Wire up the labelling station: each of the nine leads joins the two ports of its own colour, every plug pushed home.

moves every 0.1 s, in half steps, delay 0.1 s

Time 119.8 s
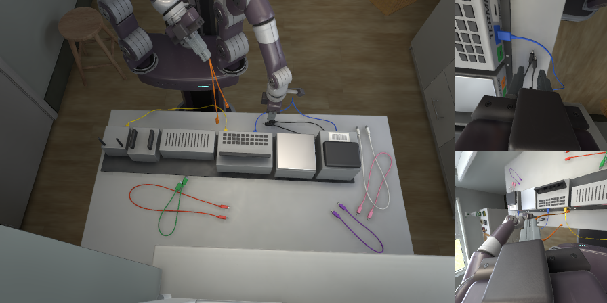C567 R487683399556570455419558490001e403653469 L543767400500600500513500599030e517659441

hold
hold
hold
hold
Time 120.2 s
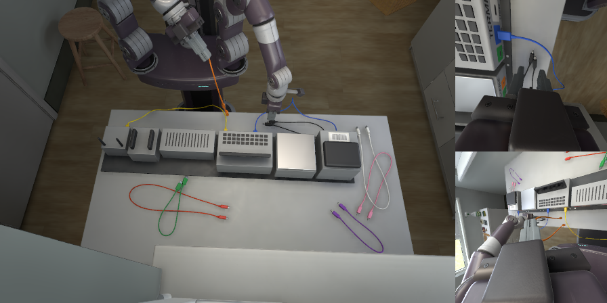C567 R487683399556570455419558490001e403653469 L543767400500600500513500599030e517659441

hold
hold
hold
hold
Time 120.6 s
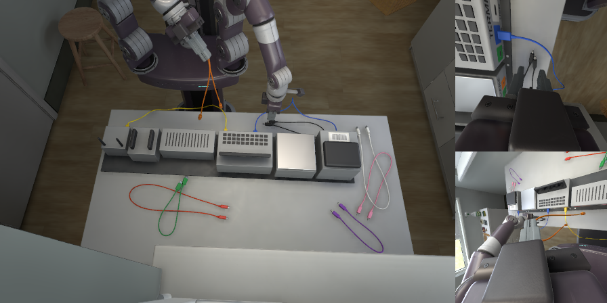C567 R487683399556570455419558490001e403653469 L543767400500600500513500599030e517659441

hold
hold
R492510502506500508500 L490498500500488500500
R486522505511500516500 L482498503500476500500
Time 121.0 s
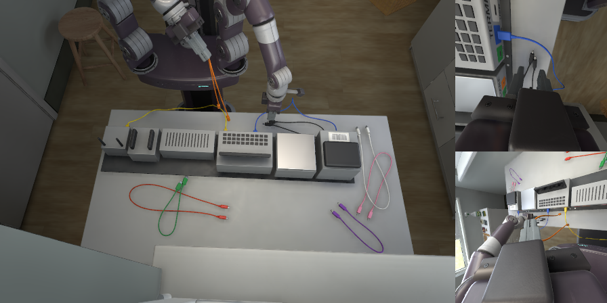C567 R487683399555570455419558490001e403653469 L543767400500600500512500599030e516659442

R480536505511500518500 L478498503500468500500
R474550507511502516500 L478498501500464500500
R464562508509502516500 L476498501500462500500e494494502
R456572508507502516500 L476498503500462500500e494494502
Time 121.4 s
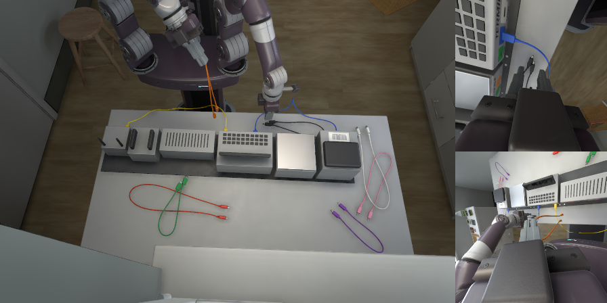C567 R484691400547579461413549494001e404653468 L539767401500600500491500600030e515659443

R452574506505502512500 L476498503500462500500e492496504
R448572506505502512500 L476498503500462502500e492498506
R442568507505502514500 L474498503500462502500e492498506
R438566507507502516500 L476498503500464500500e492498506
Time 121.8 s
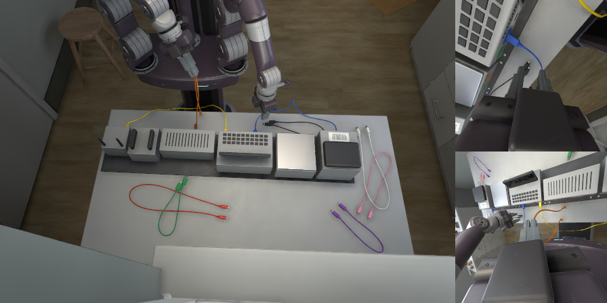C567 R474707402539585463409541497001e402653471 L534766401500600500463500593030e513658444

R434562505509502518500 L476498501500464500500e494496502
R432560505509502520500e502498504 L476498501500462500500e494492498
R432562505509502520500e506500506 L476498501500462500500
R432562505511502520500e510500504 L476500503500462502500
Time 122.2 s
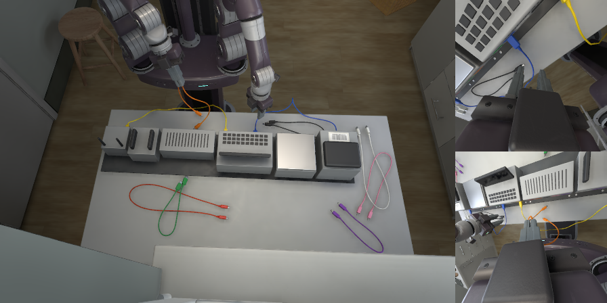C567 R458722403526591469404528501001e402653474 L528766402500600499436501577030e511656445

R430560503509502518500e512498501 L476498503500462502500
R430558503507502516500e512498503 L476498501500464500500
R428558503509502516500e516498497 L476498501500464500500
R428558503511502516500e519496485 L476500503500462500500
